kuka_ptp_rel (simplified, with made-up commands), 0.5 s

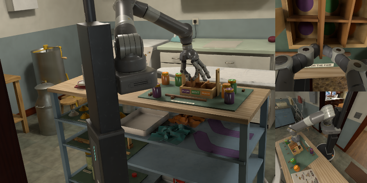R joints -76 60 -64 107 42 63 26, 539 231 123, 7 -10 -99, 54 -83 12, 0, tips 0 -13 175, 30 95 177, 0 9 178, -30 95 177. Torso joints 881. Base. Camera -437 -1302 645, 35 88 -31, 92 -40 -8

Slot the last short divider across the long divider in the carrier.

PTP_REL {A1 0.32, A2 0.35, A3 0.43, A4 -0.04, A5 0.57, A6 -0.44, A7 -0.13}
